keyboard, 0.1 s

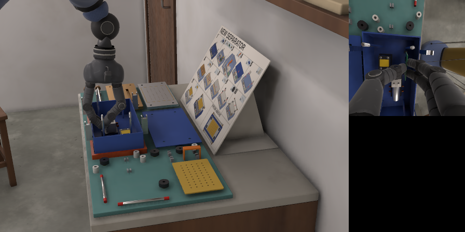R -216 562 1242, -9 98 -15, -97 -12 -21, 0, tips 0 -11 175, 15 8 177, -15 7 177. Base. Camera 650, -1 41 91, 100 2 0

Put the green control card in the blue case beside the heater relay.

> w1
